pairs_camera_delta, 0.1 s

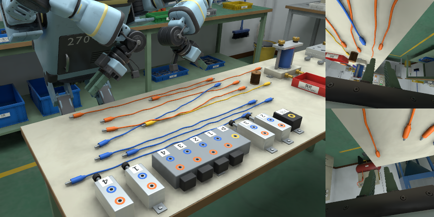R -230 -61 940, -63 77 -8, 57 40 -72, 22. L 155 -173 1176, 61 39 69, -56 -40 72, 22. Base. Camera 1274, 1 -88 -47

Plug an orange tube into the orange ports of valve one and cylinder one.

R: position x=-2 y=+21 z=+10 rotation rx=-0.6 ry=-0.2 rz=+0.2 | L: position x=+1 y=+20 z=+12 rotation rx=+0.1 ry=+0.2 rz=-0.4 | base forward=+0 left=+0 turn_left=+0.0
